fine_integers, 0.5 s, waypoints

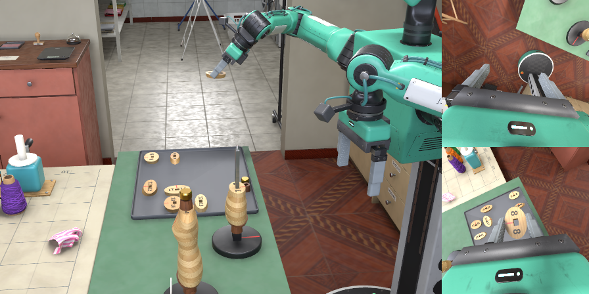R 489 -438 1172, 58 -28 -77, -44 -90 0, 45. L 431 416 1228, 0 0 -100, 0 -100 0, 110. Base. Camera 906 1199 1714, -23 -87 -44, -97 26 -1
48850,-43795,117173,27445,-6355,9952,4473,43101,41564,122759,31412,5,-36,11000,0,0,0

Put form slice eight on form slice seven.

51377,-28423,118294,29993,2744,10902,2702,43113,41596,122749,31412,4,-28,11000,-7,1,3
